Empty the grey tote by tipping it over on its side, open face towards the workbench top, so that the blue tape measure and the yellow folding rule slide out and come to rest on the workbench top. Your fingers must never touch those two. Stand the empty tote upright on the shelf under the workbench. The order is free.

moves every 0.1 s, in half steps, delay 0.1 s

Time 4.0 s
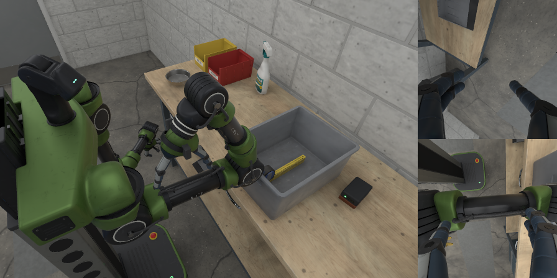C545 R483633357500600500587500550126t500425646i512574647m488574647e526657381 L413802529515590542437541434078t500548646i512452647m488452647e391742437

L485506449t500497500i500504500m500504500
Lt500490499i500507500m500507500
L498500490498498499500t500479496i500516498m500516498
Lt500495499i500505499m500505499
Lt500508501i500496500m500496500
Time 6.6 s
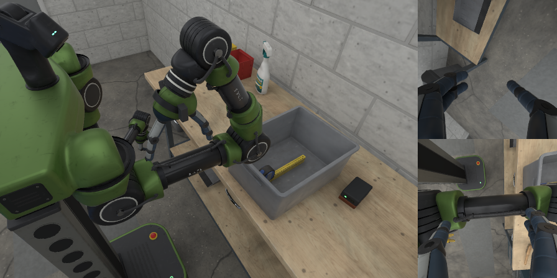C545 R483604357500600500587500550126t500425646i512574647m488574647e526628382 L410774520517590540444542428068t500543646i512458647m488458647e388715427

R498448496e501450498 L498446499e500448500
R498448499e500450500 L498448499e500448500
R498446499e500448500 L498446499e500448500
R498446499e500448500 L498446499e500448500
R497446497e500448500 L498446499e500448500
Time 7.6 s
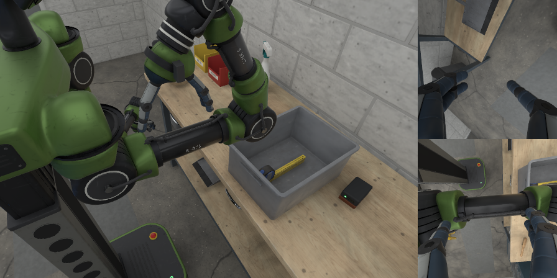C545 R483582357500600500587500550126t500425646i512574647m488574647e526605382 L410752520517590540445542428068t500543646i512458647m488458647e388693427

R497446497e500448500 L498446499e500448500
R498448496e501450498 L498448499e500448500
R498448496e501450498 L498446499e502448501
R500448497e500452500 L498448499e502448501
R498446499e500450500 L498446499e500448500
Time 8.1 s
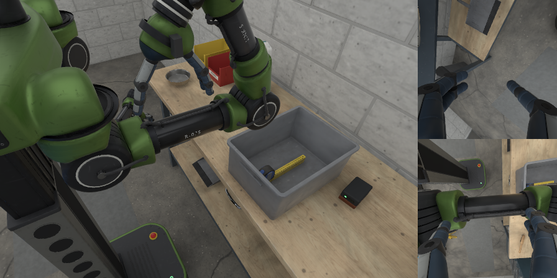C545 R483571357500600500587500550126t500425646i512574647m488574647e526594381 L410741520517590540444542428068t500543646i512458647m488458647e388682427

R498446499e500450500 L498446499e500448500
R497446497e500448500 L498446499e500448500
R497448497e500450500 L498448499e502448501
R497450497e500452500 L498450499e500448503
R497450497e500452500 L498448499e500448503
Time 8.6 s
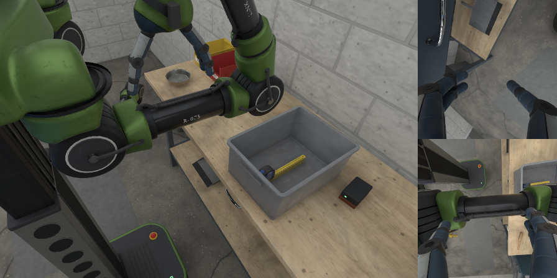C545 R483560357500600500587500550126t500425646i512574647m488574647e526583382 L410730520517590540444542428068t500543646i512458647m488458647e388671427

R498448499e500452500 L498446499e502448501
R498446499e500450500 L498446499e500448500
R498448499e500450500 L498448499e500448500
R497448497e500450500 L498448499e502448501
R497450497e500452500 L500450497e500448503
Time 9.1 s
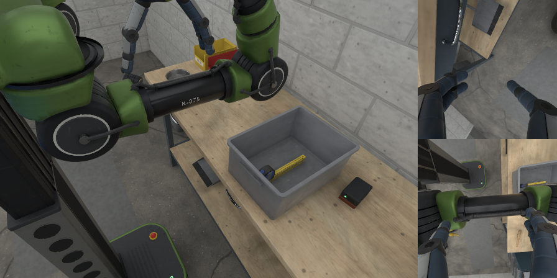C545 R483549357500600500587500550126t500425646i512574647m488574647e526572382 L410719520517590540444542428068t500543646i512458647m488458647e388660427

R497454497e500456500 L500452497e500448503
R498460496e498462499 L498458499e500448503
R498468496e498470499 L498466499e500458503
R498476496 L498476499e500470503
R498486499 L500486500
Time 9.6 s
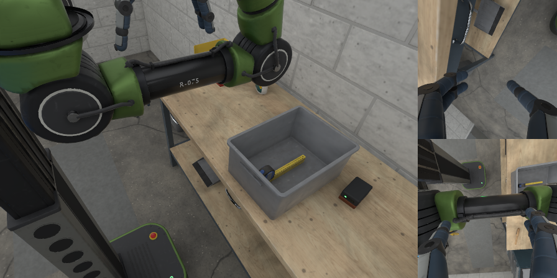C545 R483540357500600500587500550126t500425646i512574647m488574647e526563381 L410710520517590540444542428068t500543646i512458647m488458647e388649427

hold
hold
L498496499
hold
hold
hold
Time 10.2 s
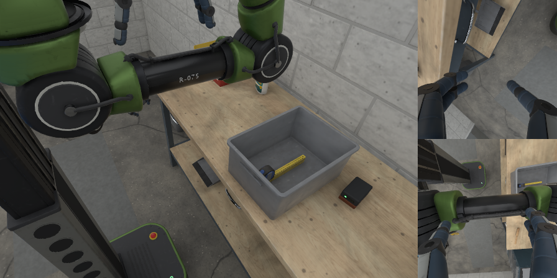C545 R483538357500600500587500550126t500425646i512574647m488574647e526562382 L410708520517590540444542428068t500543646i512458647m488458647e388647427

R501502496496496499500t500508500i500492500m500492500 L502500494500498500500
R505508494490490500500t500512500i500488500m500488500 L508500491500496500500
R511516493481482498500t500511500i500489500m500489500 L518502484500494497500
R516524493474474497500t500510499i500490499m500490499 L524504480500492497500
R521532494468470495500t500511500i500489500m500489500 L527506476500490497500
R525536494465468495500t500511500i500489500m500489500 L529506474500488497500
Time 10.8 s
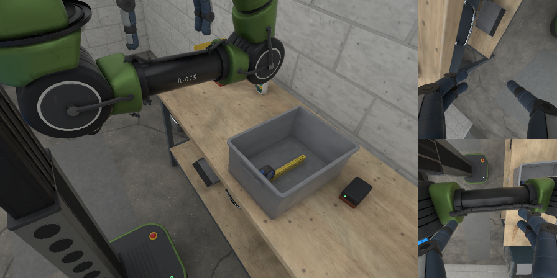C545 R485540356501600491582504557104t500439646i512560647m488560647e522566387 L413708518516590541447543427068t500543646i512458647m488458647e387647426

R529538495465468495500t500512500i500488500m500488500 L530504473500488497500
R534540496467468494500t500503500i500498500m500498500 L530504473500488497500
R537544499468468495500t500514500i500490500m500490500 L530504473500488497500
R538546500468466495500t500501500i500499500m500499500 L530506473498488496500
R540548501468466495500t500513498i500489499m500489499 L530506473498490496500
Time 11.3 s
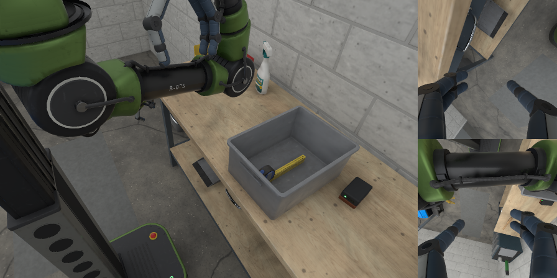C545 R492549355509594468567518572077t500453646i512547647m488547647e510584396 L419710513514590542454543422068t500543646i512458647m488458647e386647424

R542548503467466494500t500498500i500499500m500499500 L530506473498490496500
R543550504469466493500t500498500i500501500m500501500 L528504471500490497500
R543552504469464493500i500503500m500503500 L528504471500488497500
R545554505469464493500 L530504473498488496500
R546554506469464493500 L530504473498488496500
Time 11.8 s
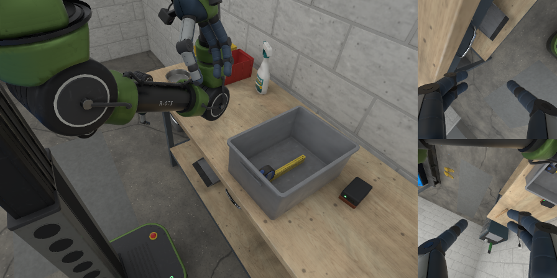C545 R501559356523584451549534581070t500456646i512543647m488543647e495604396 L426711508512590542462543418068t500543646i512458647m488458647e384647423

R548556508469466493500 L530504473498488496500
R548556508469464493500 L528504471500490497500
R548558508469464493500 L528504471498488496500
R548556508471464495500 L527506470499488494500
R548558508471464495500 L528506469499488494500
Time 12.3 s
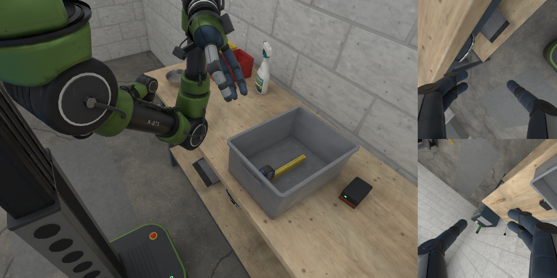C545 R512571358541570441529551581071t500456646i512543647m488543647e481624386 L432712502510590542470544415068t500543646i512458647m488458647e383646423

R549558509471464495500 L528506469499490494500
R549558509471464495500 L530504470498490496500
R548558511471464495500 L527504470498488496500
R548560511471464495500 L527504470499488494500
R548560511471464495500 L527504470499488494500
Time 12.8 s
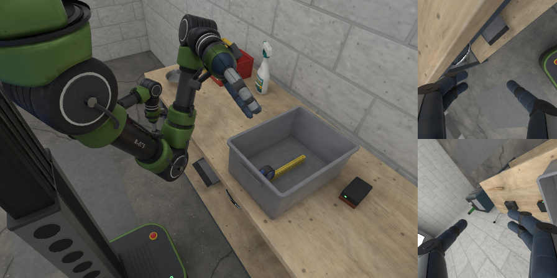C545 R523583360559555440511567573071t500456646i512543647m488543647e467638369 L438714496509590543479544412068t500543646i512458647m488458647e381646422

R549560509471464495500 L527504470499488494500
R549560509471462495500 L525504469498488493500
R548560511471462495500 L524504468498488493500
R546560509471462495500 L524504468498488493500
R545560511473462496500 L522504469498488493500
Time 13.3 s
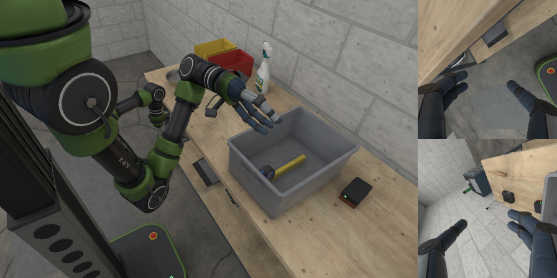C545 R535596363576540448497582557071t500456646i512543647m488543647e454645350 L444715490509590543489544411068t500543646i512458647m488458647e379646422

R545560511471462497500 L522506469499488492500
R545560511471462497500 L520506469499488492500
R544560510471462497500 L518504468499490492500
R542560511471462497500 L517504470499490492500
R541558513471462497500 L517504473499490492500
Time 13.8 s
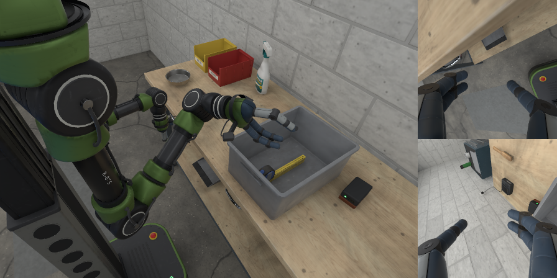C545 R545608366589528463486592536071t500456646i512543647m488543647e443647334 L449716484510590543499543410068t500543646i512458647m488458647e377646422

R540558511471462497500 L516504474498490490500
R538556513472462500500 L514504473498490490500
R537556512472462503500 L511504473498490490500
R536554513472462503500 L509504473498490490500
R531552512471464505500 L509504476498490490500
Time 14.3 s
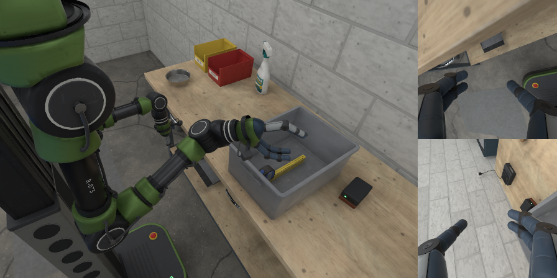C545 R555621370596522484480597511071t500456646i512543647m488543647e433646327 L453717478512590543509542410068t500543646i512458647m488458647e374645421

R529552515471464507500 L508504478498490490500
R526550516470464509500 L508504478498490490500
R523548516470464512500 L504504480498490490500
R517544517470466515500 L504504480498490490500
R512542517471470517500 L504502480497492487500
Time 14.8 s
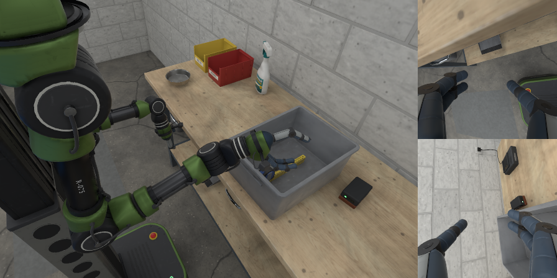C545 R561632374597525504476596484071t500456646i512543647m488543647e428645327 L455718473515589542519540410068t500543646i512458647m488458647e371645420

R506538518470472522500 L502502481497492487500
R501534518468474523500 L500502484497492487500
R491530521469476526500 L499504486496492489500
R485528521469480529500 L499502486496492489500
R477528522469486532500 L497502487496492489500
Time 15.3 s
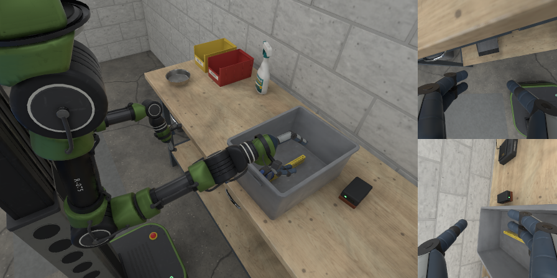C545 R563641378589542516468585457071t500456646i512543647m488543647e428645329 L455719470520589542527536411068t500543646i512458647m488458647e368644419

R471526523468490533500 L496502489496492489500
R464524525468492533500 L496502489496492489500
R463522527468494533500 L495502491496492489500
R459522529468496536500 L495502491496494489500
R455522530468500536500 L492502494494494488500
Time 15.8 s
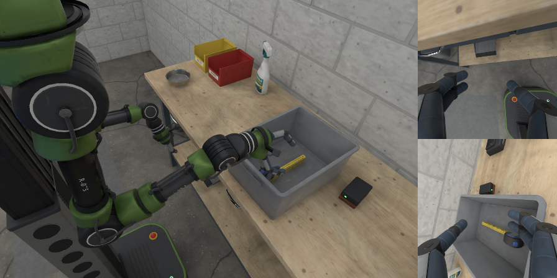C545 R557647383576565510455563436071t500455646i512543647m488543647e432646330 L455720467524588540535531412068t500543646i512458647m488458647e365643416

R451522532468502536500 L492502494494494488500
R448524533470502535500 L491500495494494488500
R447524534470504535500 L491500495496494489500
R445526536468504533500 L490500497494494488500
R443528536467506535500 L490502500494494488500
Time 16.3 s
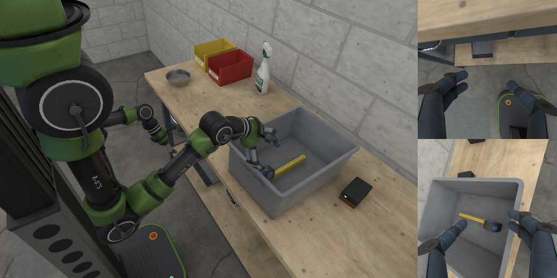C545 R546653390557582493442533425071t500455646i512543647m488543647e441647333 L454720466530588538542524412068t500543646i512458647m488458647e363641413

R441528538467506535500 L488502498494494488500
R441528538467508535500 L488502498495492491500
R443526536469508532500 L490500497495494491500
R452522531476508527500 L491500498496494492500
R464516522481506521500 L494500498496496492500
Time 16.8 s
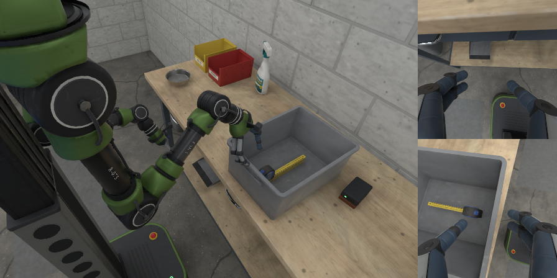C545 R534659397535588469435499424071t500455646i512543647m488543647e451647343 L452721466535587536548517414068t500543646i512458647m488458647e362640409

R480510512
R489504504
hold
hold
hold
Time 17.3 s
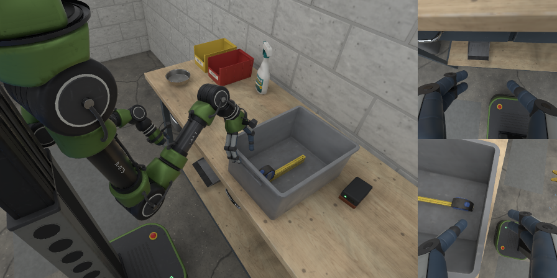C545 R529662400526588461433487427071t500455646i512543647m488543647e454646348 L451721466537586535550514414068t500543646i512458647m488458647e362640407

hold
hold
R497498497 L496498499
hold
hold
R497498497
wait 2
R505516491t500505500i500495500m500495500
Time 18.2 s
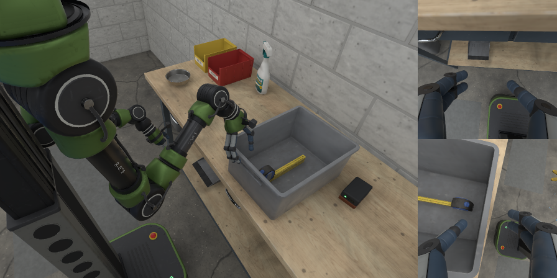C545 R529661400526588461433487427071t500455646i512543647m488543647e453646347 L451721466537586535550514414068t500543646i512458647m488458647e362640407

R511534483
R517558473t500505500i500495500m500495500
R520572465500502500500t500505500i500495500m500495500
R521580461t500505500i500495500m500495500
R522576464t500505500i500495500m500495500
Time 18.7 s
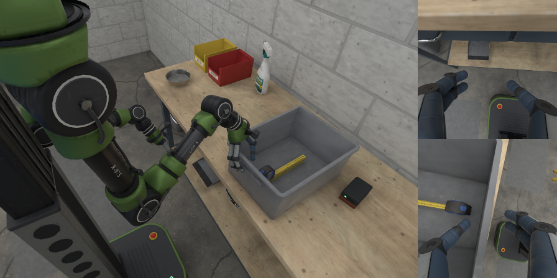C545 R532671396526588460433487427058t500462646i512537647m488537647e451646344 L451721466537586535550514414068t500543646i512458647m488458647e362640407

R517560473t500505500i500495500m500495500
R512542482t500505500i500495500m500495500
R509522492t500505500i500495500m500495500
R507508498t500505500i500495500m500495500 L498500499
Rt500505500i500495500m500495500
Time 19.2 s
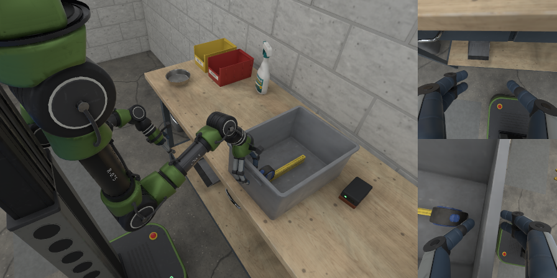C545 R535682391525588460432487427043t500469646i512530647m488530647e449647341 L451721466537586535550514414068t500543646i512458647m488458647e362640407

R503498503t500505500i500495500m500495500
R503498503t500505500i500495500m500495500
R503498503t500505500i500495500m500495500
Rt500506500i500495500m500495500
Rt500505500i500495500m500495500
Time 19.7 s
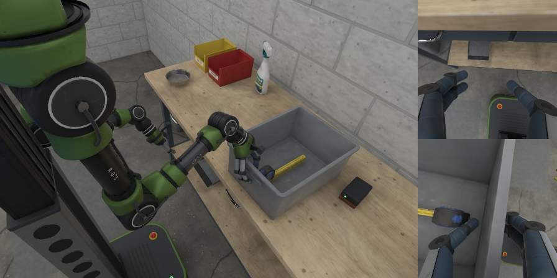C545 R537682392526588460433487427028t500477646i512523647m488523647e450647342 L451721465537586535550514414068t500543646i512458647m488458647e362640407

Rt500506500i500495500m500495500
Rt500506500i500495500m500495500
Rt500506500i500495500m500495500
Rt500506500i500495500m500495500
Rt500506500i500495500m500495500
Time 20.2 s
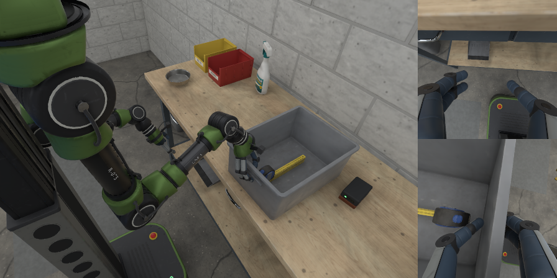C545 R537682392526588460433487427012t500486646i512516647m488516647e450647342 L451721465537586535550514414068t500543646i512458647m488458647e362640407

Rt500506500i500495500m500495500
Rt500503500i500495500m500495500
Rt500500499i500495500m500495500
Ri500500499m500495500
Rt500503499i500498499m500499500
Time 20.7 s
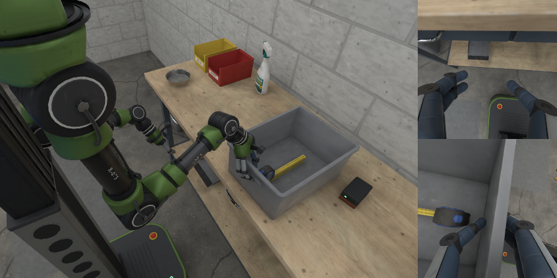C545 R537682392526588460433487427003t500489646i512511648m488508647e450647342 L451721465537586535550514414068t500543646i512458647m488458647e362640407

Rt500514494i500490496m500492496
Rt500525487i500481491m500485491
Rt500530481i500475487m500479488
Ri500475487m500482490
hold
Ri500475487
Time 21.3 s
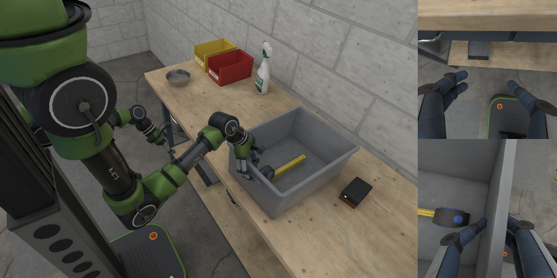C545 R537682392526588460432487428000t500493645i512510646m488504645e450647342 L451721465537586535550514414068t500543646i512458647m488458647e362640407

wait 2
R498482499496498505500
R504464501495496509500
R522432505489492517500
R541406510484486523500
R563392515479478526500
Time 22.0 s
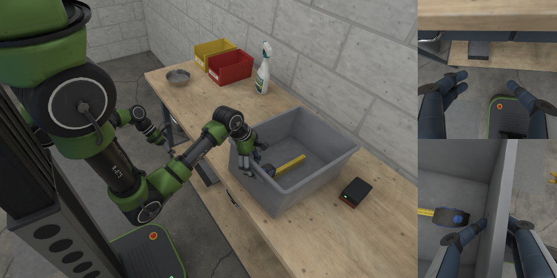C545 R539676392521588457435480427000t500493645i512510647m488504645e453646344 L451721465537586535550514414068t500543646i512458647m488458647e362640407

R580388518476472527500
R593396521474468525500t500527483i500473485
R603404522474466523500
R608414523475462518500
R610418522473462514500i500471484
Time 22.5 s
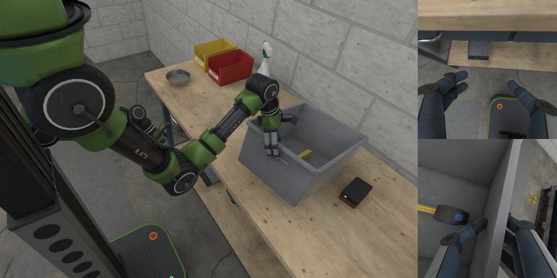C545 R557656395515582445456456422000t500493644i512512648m488503645e476638361 L451721465537586535550514414068t500543646i512458647m488458647e362640407

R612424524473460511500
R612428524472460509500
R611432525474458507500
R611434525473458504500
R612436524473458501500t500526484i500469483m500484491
